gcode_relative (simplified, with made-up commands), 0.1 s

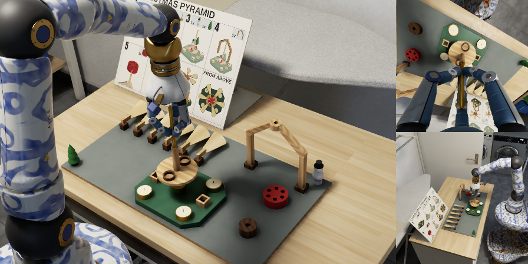R 435 -36 208, -2 0 -100, 28 96 0, 3, tips 0 -10 146, 8 5 146, -7 4 146. Base. Camera -375 -594 959, 67 41 -61, 47 -88 -8

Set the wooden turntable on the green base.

G91 G1 X-0.5 Y0.0 Z-1.9 A0.0 B0.0 C-0.8 S0.0
